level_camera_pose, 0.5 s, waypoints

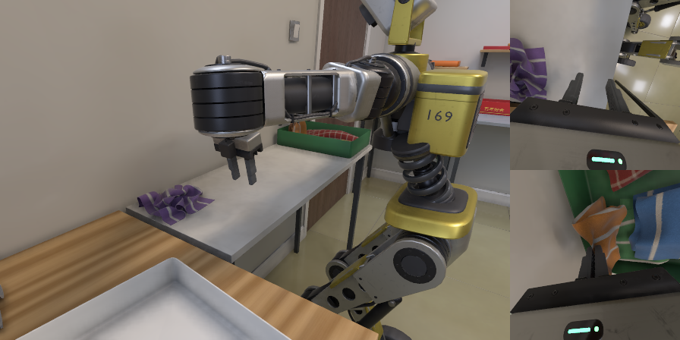R 204 296 1460, -44 84 31, 69 54 -48, 3. L -25 289 718, 15 97 19, 79 -1 -61, 42. Base. Camera 413, 0 35 94, 100 -1 0
R551574615456584531569554452003 L494572429515597519579499439042 B500500500

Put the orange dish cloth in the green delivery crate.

R560581608457585531569553451000
